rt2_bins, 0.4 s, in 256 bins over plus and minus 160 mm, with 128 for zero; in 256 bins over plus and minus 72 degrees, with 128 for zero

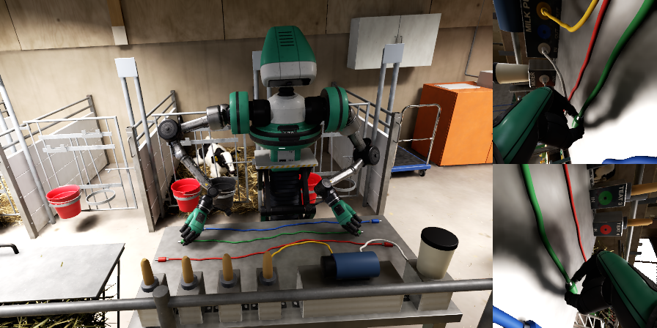R 308 -447 14, 1 -67 -74, 100 2 0, 5, tips 15 32 125, 15 61 126, 7 44 74, -10 40 66, -22 39 59. L 300 248 14, 2 68 -73, -100 4 0, 2, tips 15 -36 124, 16 -63 126, 7 -43 72, -10 -41 64, -21 -40 58. Base. Camera 1267 -178 771, -91 -1 -41, 2 100 -5

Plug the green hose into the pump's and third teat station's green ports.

0 131 130 137 128 128 128 255 130 143 120 131 113 119 128 128 124 128 128 125 128 129 125 131 127 135 128 128 128 255 127 134 131 126 122 131 128 128 126 128 128 127 128 128 126 128 128 128
